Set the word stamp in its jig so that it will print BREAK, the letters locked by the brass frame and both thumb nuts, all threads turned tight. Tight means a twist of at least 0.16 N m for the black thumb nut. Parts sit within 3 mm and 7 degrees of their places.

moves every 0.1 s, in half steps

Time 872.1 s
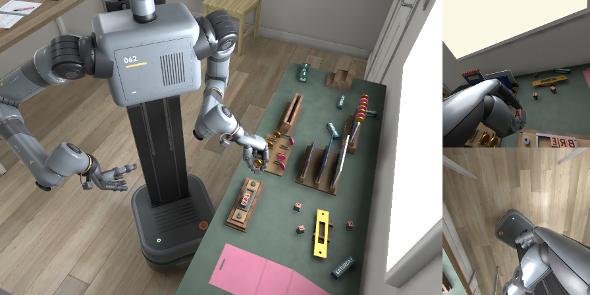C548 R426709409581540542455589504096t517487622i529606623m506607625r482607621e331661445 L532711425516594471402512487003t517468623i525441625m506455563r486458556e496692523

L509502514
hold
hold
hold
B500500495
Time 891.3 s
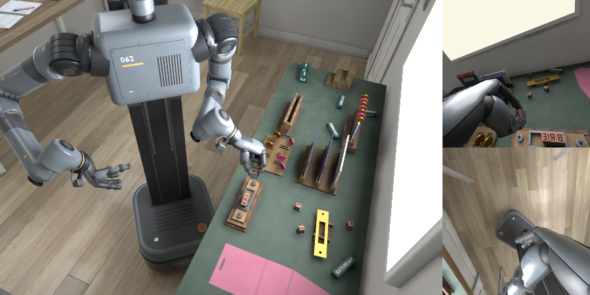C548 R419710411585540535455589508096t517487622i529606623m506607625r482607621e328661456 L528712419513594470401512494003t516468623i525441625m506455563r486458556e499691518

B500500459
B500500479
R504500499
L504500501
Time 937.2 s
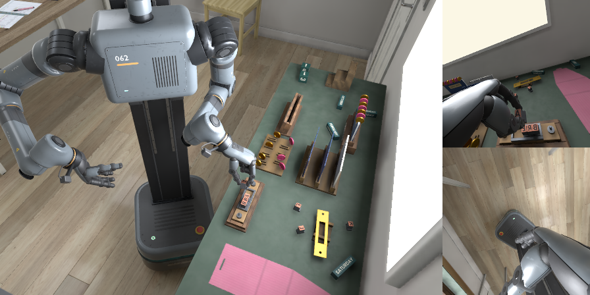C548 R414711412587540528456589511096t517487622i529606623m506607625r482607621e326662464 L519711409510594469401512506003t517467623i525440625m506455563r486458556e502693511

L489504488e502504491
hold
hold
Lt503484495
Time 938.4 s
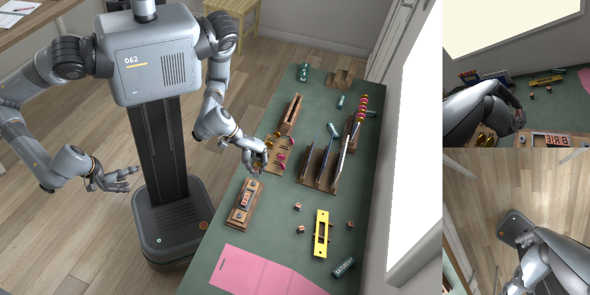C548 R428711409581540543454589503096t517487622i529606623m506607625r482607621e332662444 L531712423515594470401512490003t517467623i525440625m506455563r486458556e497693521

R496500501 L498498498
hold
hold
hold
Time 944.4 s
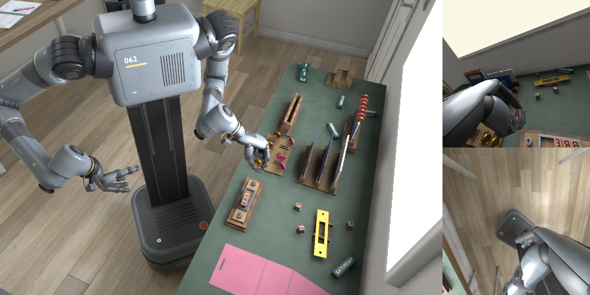C548 R428711409581540543455589503096t517487622i529606623m506607625r482607621e332662444 L533712427516594471402512485003t515467623i525440625m506455563r486458556e495692524

hold
hold
hold
hold
B500500498
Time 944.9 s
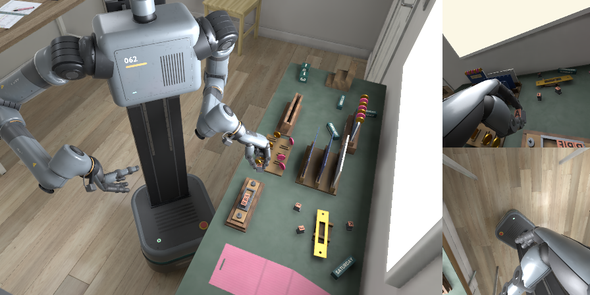C548 R428711409581540543455589503096t517487622i529606623m506607625r482607621e332662444 L534712427517594471402513485003t517467623i525440625m506455563r486458556e495691524

B500500488
B500500471
R498500500 B500500454
L498500498 B500500448
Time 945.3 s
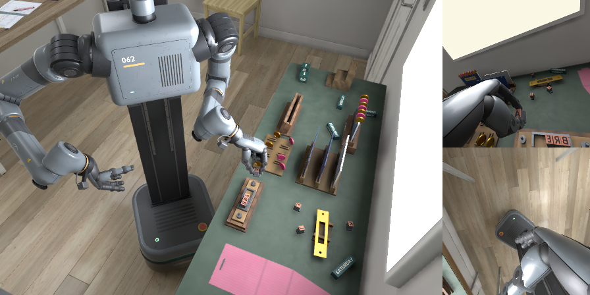C548 R422711410584540537455589507096t517487622i529606623m506607625r482607621e329662452 L529712421514594470401512492003t517467623i525440625m506455563r486458556e498691520

B500500453
B500500467
L502500502 B500500486
R504500499
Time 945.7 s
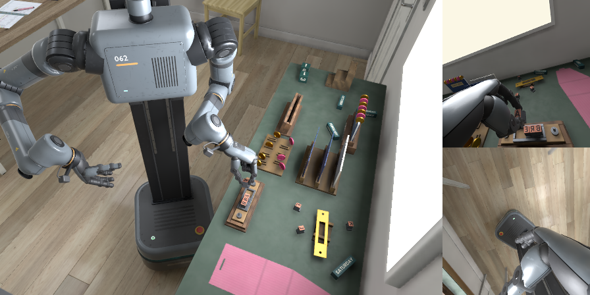C548 R414711413588540527456589512096t517487622i529606623m506607625r482607621e326662465 L521712411511594468401513503003t517467623i525440625m506455563r486458556e502691514

L502500502
hold
hold
hold
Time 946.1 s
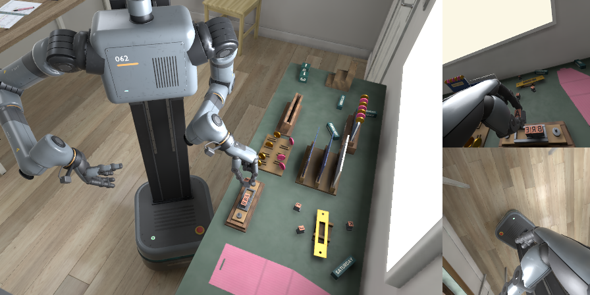C548 R414711412587540528456589511096t517487622i529606623m506607625r482607621e326662464 L522712412511594469401513503003t517467623i525440625m506455563r486458556e501691514

hold
L492498492500504500500
L484496483502506502500
L481500478500506502500
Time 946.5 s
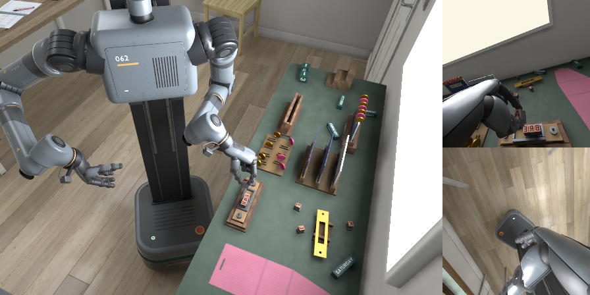C548 R415711412587540528456589511096t517487622i529606623m506607625r482607621e326662464 L520711410510595469401512505003t517467623i525440625m506455563r486458556e501692512

L481504480498506500500
L489502488
L497500497500502500500
hold
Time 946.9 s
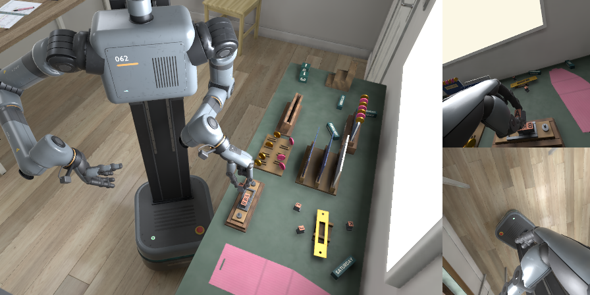C548 R414711412587540528456589511096t517487622i529606623m506607625r482607621e326662464 L518712407509594468401512508003t517467623i525440625m506455563r486458556e501693510

hold
B500500501
B500500512
B500500529
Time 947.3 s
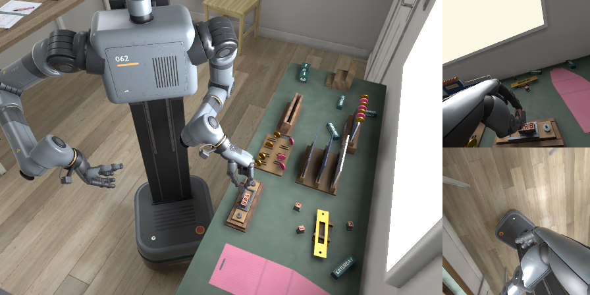C548 R416711412587540530456589510096t517487622i529606623m506607625r482607621e326662463 L519712409510594468401512506003t517467623i525440625m506455563r486458556e501693511

R502500500 L502500502 B500500546
B500500553
L502500502 B500500548
B500500532
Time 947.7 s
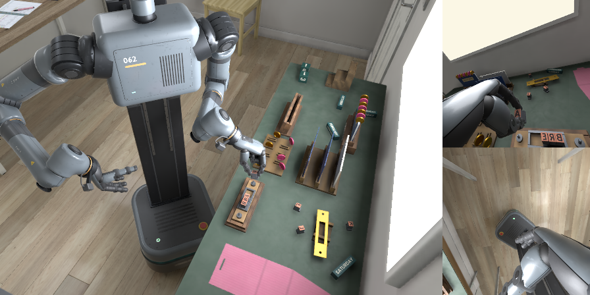C548 R427711409582540542455589504096t517487622i529606623m506607625r482607621e331662446 L530712422514594470401512491003t517467623i525440625m506455563r486458556e496693520

B500500512
L498500498
hold
hold
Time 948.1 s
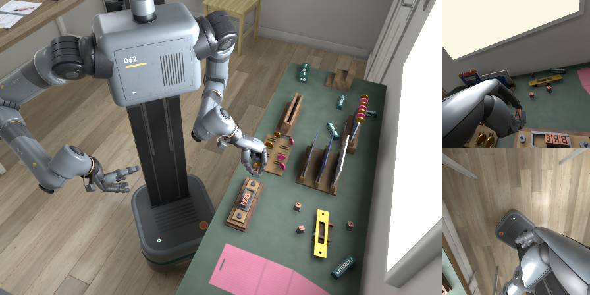C548 R428711409581540543455589503096t517487622i529606623m506607625r482607621e332662444 L530712422515594470401512490003t517467623i525440625m506455563r486458556e496693521

hold
hold
hold
L507498511500496500500
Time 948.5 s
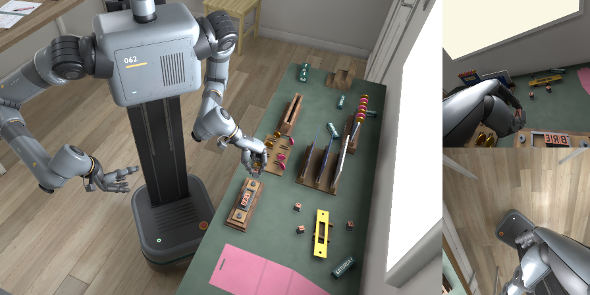C548 R428711409581540543455589503096t517487622i529606623m506607625r482607621e332662444 L530712422515594470401512490003t517467623i525440625m506455563r486458556e496693520

L513496520500494500500
L516498523500492500500
L514502524500492498500
L509502514
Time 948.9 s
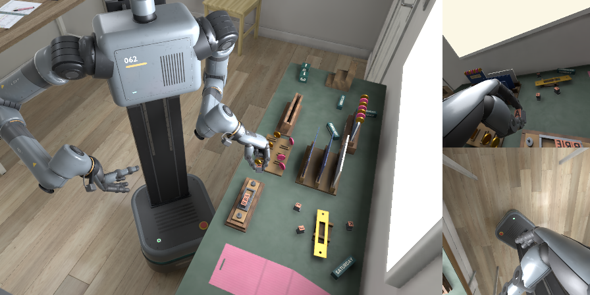C548 R428711409581540543455589503096t517487622i529606623m506607625r482607621e332662444 L533712427517594471402513485003t517467623i525440625m506455563r486458556e495692524

hold
L500500500
hold
B500500499
B500500489
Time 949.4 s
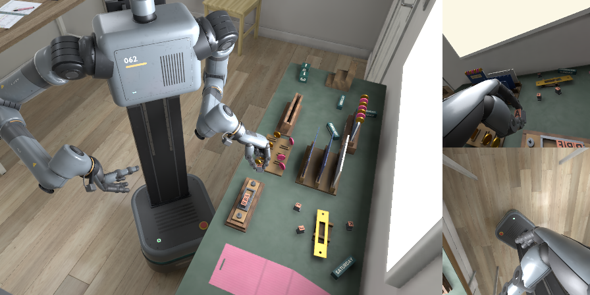C548 R427711409581540542455589504096t517487622i529606623m506607625r482607621e332662444 L534712427517594471402513485003t517467623i525440625m506455563r486458556e495691524

B500500471
R498500500 B500500454
L498500498 B500500447
B500500453
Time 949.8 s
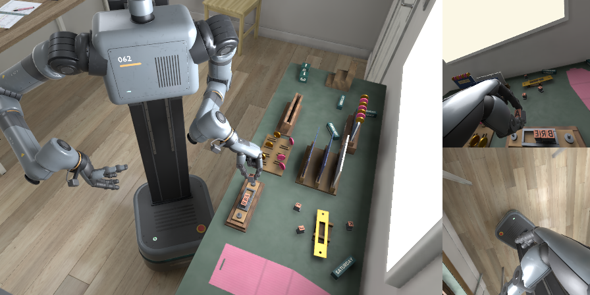C548 R417711411586540531456589510096t517487622i529606623m506607625r482607621e327662457 L525712415513594469401513498003t517467623i525440625m506455563r486458556e499691518

B500500467
B500500487
R504500499 L504500501
L502500502
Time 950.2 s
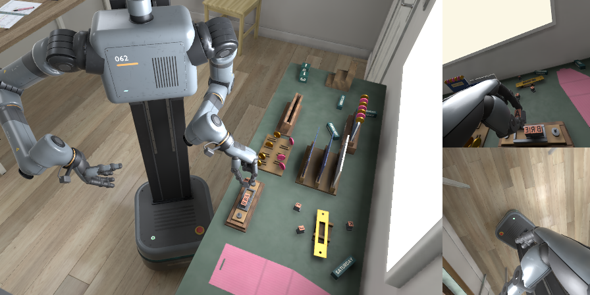C548 R414711412588540527456589511096t517487622i529606623m506607625r482607621e326662464 L522712412511594468401513502003t517467623i525440625m506455563r486458556e501691514

hold
hold
hold
hold
hold
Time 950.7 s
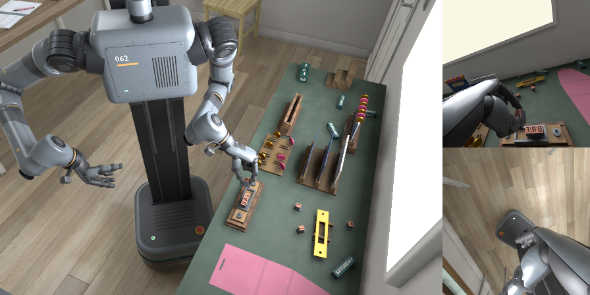C548 R415711412587540528456589511096t517487622i529606623m506607625r482607621e326662464 L522712412512594468401513502003t517467623i525440625m506455563r486458556e501691514

L492498492500504502500
L484496483502506502500
L481498478500508500500
L481502480500508500500
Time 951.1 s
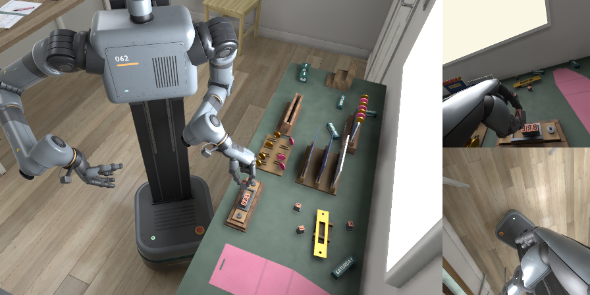C548 R415711412587540528456589511096t517487622i529606623m506607625r482607621e326662464 L519711409510594468401512506003t517467623i525440625m506455563r486458556e500693512

L489504488
hold
L500500500498500500500
hold
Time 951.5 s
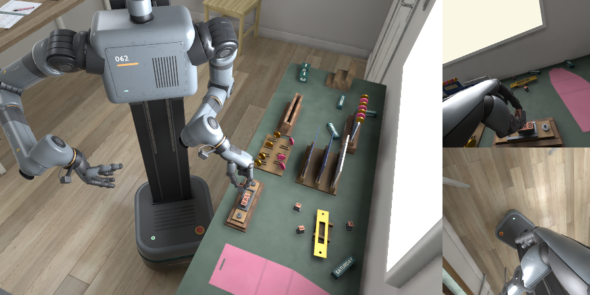C548 R415711412587540528456589511096t517487622i529606623m506607625r482607621e326662464 L518712407509594468401512508003t517467623i525440625m506455563r486458556e500693510

hold
B500500502
B500500511
B500500529
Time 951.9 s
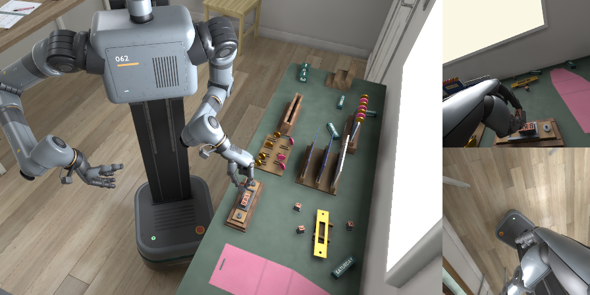C548 R416711412587540529456589510096t517487622i529606623m506607625r482607621e326662463 L519712409510594468401512506003t517467623i525440625m506455563r486458556e500693511

R502500500 L502500502 B500500546
B500500553
L502500502 B500500547
B500500532
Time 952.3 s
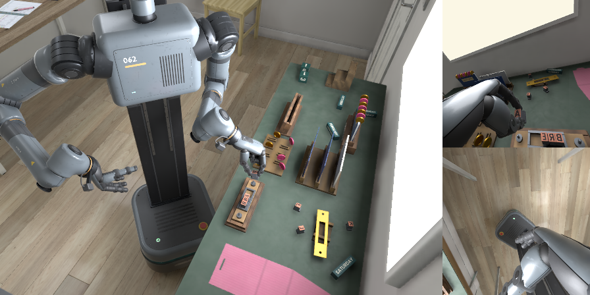C548 R427711409582540542455589504096t517487622i529606623m506607625r482607621e331662446 L530712422514594470401512491003t517467623i525440625m506455563r486458556e496693520

B500500513
R496500501 L498498498
hold
hold
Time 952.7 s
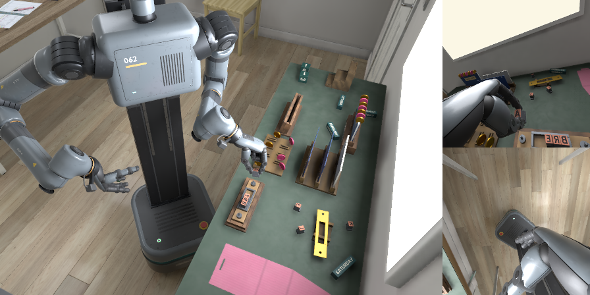C548 R428711409581540543455589503096t517487622i529606623m506607625r482607621e332662444 L530712422515594470401512490003t517467623i525440625m506455563r486458556e495693521

hold
hold
hold
L506498509500496500500
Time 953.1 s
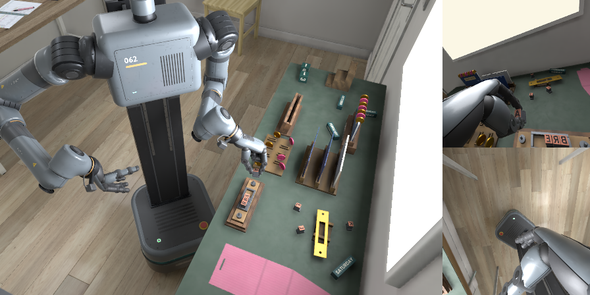C548 R428711409581540543455589503096t517487622i529606623m506607625r482607621e332662444 L530712422515594470401512490003t517467623i525440625m506455563r486458556e495693521

L513496520502494500500
L516500525502492500500
L514504524500492500500
L507502515
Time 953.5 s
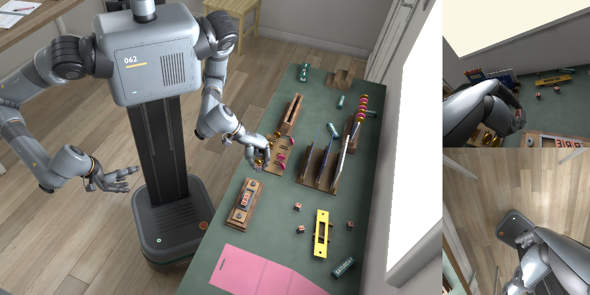C548 R428711409581540543455589503096t517487622i529606623m506607625r482607621e332662444 L533712427516594471402512485003t517467623i525440625m506455563r486458556e494692524

hold
L502500500500500498500i499517493
hold
L500500500
B500500499
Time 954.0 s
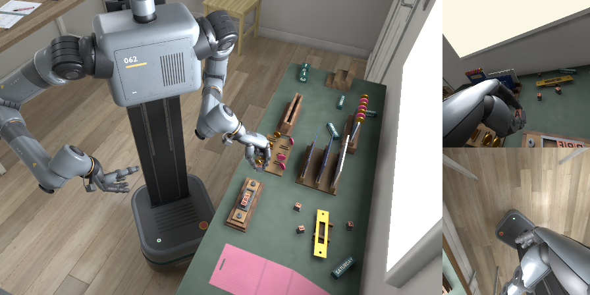C548 R428711409581540543455589503096t517487622i529606623m506607625r482607621e332662444 L534712427517594471402513485003t516468623i525441625m506455563r486458556e494691524

B500500489
B500500471
R498500500 L500500498 B500500454
B500500447
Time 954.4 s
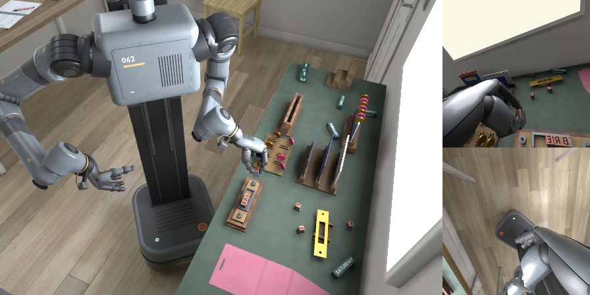C548 R422711410584540537455589507096t517487622i529606623m506607625r482607621e329662452 L529712420515594470401513492003t516468623i525441625m506455563r486458556e497691520

B500500453
B500500468
hold
R504500499 L502500502
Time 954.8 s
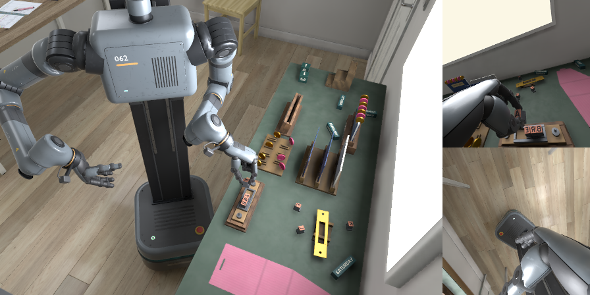C548 R414711413588540527456589511096t517487622i529606623m506607625r482607621e326662464 L522712412512594468401513503003t516468623i525441625m506455563r486458556e500691514

hold
hold
hold
hold
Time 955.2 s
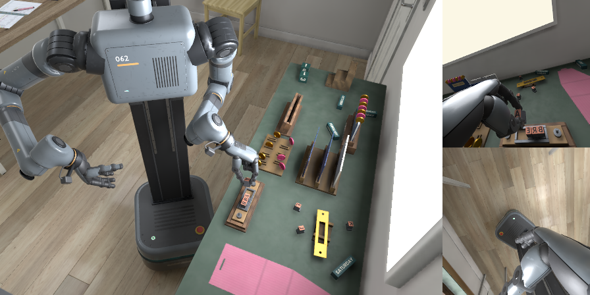C548 R415711412587540528456589511096t517487622i529606623m506607625r482607621e326662463 L522712412512594469401513502003t516468623i525441625m506455563r486458556e500691515

hold
L500500498
L492498492500504502500
L484496483500506502500e514508480
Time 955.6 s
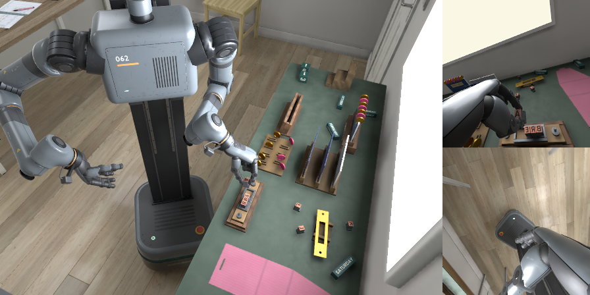C548 R415711412587540528456589511096t517487622i529606623m506607625r482607621e326662463 L521711411510594468401512504003t516468623i525441625m506455563r486458556e500692514

L481498478500508500500e517510478
L483504479500508500500e511508483
L489504488
hold
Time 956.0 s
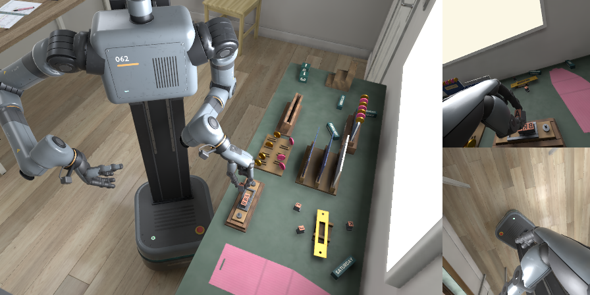C548 R415711412587540528456589511096t517487622i529606623m506607625r482607621e326662463 L518712408509594468401512508003t516468623i525441625m506455563r486458556e502693510

hold
hold
B500500505
B500500520
B500500539
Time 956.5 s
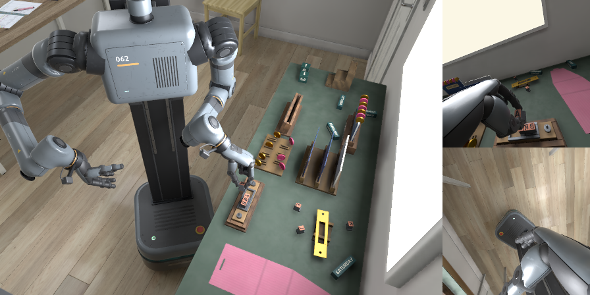C548 R416711412587540530456589510096t517487622i529606623m506607625r482607621e327662461 L519712409510594468401512506003t516468623i525441625m506455563r486458556e502693511

B500500551
R504500499 B500500551
L502500502 B500500540
B500500522
